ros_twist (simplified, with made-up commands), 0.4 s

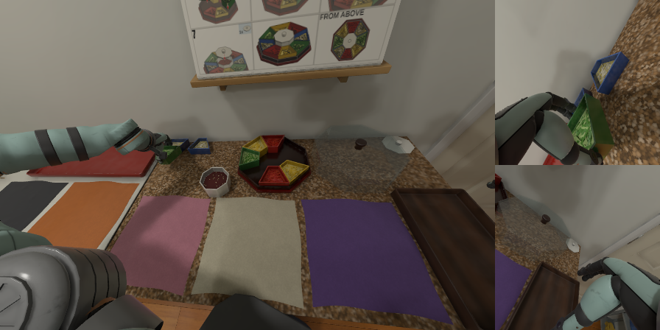R 479 -269 975, 0 0 -100, 100 0 0, 81, tips 13 -10 103, 18 89 104, 3 89 105. L 445 538 875, -1 29 -96, -95 -31 -8, 64, tips 13 -2 105, 18 -78 106, 3 -78 105. Base. Head 26 36. Camera 197 39 1265, 57 35 -74, 42 -90 -11

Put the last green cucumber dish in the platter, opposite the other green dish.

right_twist: {linear: {x: 0.000, y: 0.000, z: 0.000}, angular: {x: 0.00, y: 0.00, z: 0.00}}
right_gripper: {position: 0.081}
right_thumb: {thumb_x: 0.000, thumb_y: 0.000, thumb_z: 0.000}
right_index: {index_x: 0.000, index_y: 0.000, index_z: 0.000}
right_middle: {middle_x: 0.000, middle_y: 0.000, middle_z: 0.000}
left_twist: {linear: {x: 0.039, y: -0.173, z: 0.024}, angular: {x: 0.00, y: 0.00, z: -0.52}}
left_gripper: {position: 0.049}
left_thumb: {thumb_x: -0.004, thumb_y: 0.002, thumb_z: 0.001}
left_index: {index_x: 0.000, index_y: 0.000, index_z: 0.000}
left_middle: {middle_x: 0.002, middle_y: 0.002, middle_z: 0.001}
cmd_vel: {linear: {x: 0.000, y: 0.000}, angular: {z: 0.000}}
head: {pan: 0.00, tilt: 0.00}
